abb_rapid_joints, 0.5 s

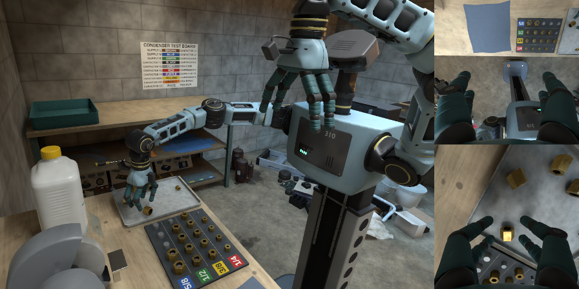R joints 94 25 -108 45 -78 80 -16, 634 -268 52, 3 -4 -100, -82 -57 0, 42, tips 19 -29 131, 19 29 131, -19 29 131, -19 -29 131. L joints 156 15 -132 60 -30 111 -59, 443 158 452, 0 0 -100, 0 -100 0, 112, tips 19 66 131, 19 -66 131, -19 -66 131, -19 66 131. Torso joints 714. Base. Camera 819 489 581, -49 -78 -38, -86 52 5
T_ROB_R: MoveAbsJ [94.2,24.8,-108.3,44.7,-78.4,80.3,-16.3], vmax, fine, tool0;
T_ROB_R: g_MoveTo 42.0;
T_ROB_R: Set_thumb [18.6,-28.9,131.4];
T_ROB_R: Set_index [18.6,29.3,131.2];
T_ROB_R: Set_middle [-18.6,29.0,131.2];
T_ROB_R: Set_ring [-18.6,-29.1,131.0];
T_ROB_L: MoveAbsJ [156.2,15.4,-132.4,59.9,-29.7,111.1,-58.8], vmax, fine, tool0;
T_ROB_L: g_MoveTo 111.7;
T_ROB_L: Set_thumb [18.6,66.1,131.0];
T_ROB_L: Set_index [18.6,-66.1,131.0];
T_ROB_L: Set_middle [-18.6,-66.1,131.0];
T_ROB_L: Set_ring [-18.6,66.1,131.0];
Set_torso [714.3];
Set_base [0.0,0.0,0.0];

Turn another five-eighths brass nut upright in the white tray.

T_ROB_R: MoveAbsJ [91.2,24.2,-108.5,43.1,-78.9,77.8,-16.6], vmax, fine, tool0;
T_ROB_R: g_MoveTo 22.1;
T_ROB_R: Set_thumb [18.6,-17.3,131.4];
T_ROB_R: Set_index [18.6,19.8,131.2];
T_ROB_R: Set_middle [-18.6,19.4,131.2];
T_ROB_R: Set_ring [-18.6,-19.5,131.0];
T_ROB_L: MoveAbsJ [156.2,15.4,-132.4,60.0,-29.7,111.1,-58.7], vmax, fine, tool0;
Set_base [-0.1,0.0,0.0];
